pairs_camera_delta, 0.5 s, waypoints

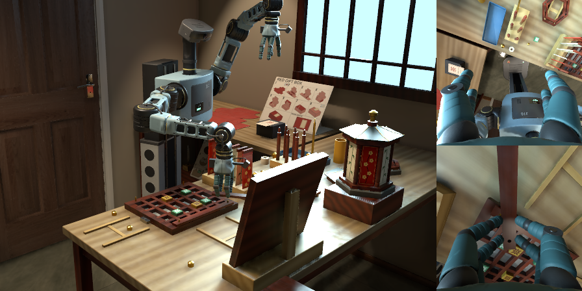R 20 168 1730, 0 95 30, -21 29 -93, 18, tips 19 -17 129, 19 17 129, -19 17 129, -19 -17 129. L 229 -400 2125, -2 95 31, -44 27 -86, 112, tips 19 66 131, 19 -66 131, -19 -66 131, -19 66 131. Base. Camera 765, 2 -95 -30

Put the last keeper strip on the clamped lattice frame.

R: position x=-203 y=-10 z=+20 rotation rx=+0.8 ry=-37.7 rz=-11.5 grip=-15 thumb thumb_x=+0 thumb_y=+15 thumb_z=-6 index index_x=+0 index_y=-23 index_z=-11 middle middle_x=+0 middle_y=-24 middle_z=-11 ring ring_x=+0 ring_y=+25 ring_z=-12 | L: position x=+0 y=+0 z=+0 rotation rx=+0.0 ry=+0.0 rz=-0.1 | base forward=+0 left=+0 turn_left=+0.0
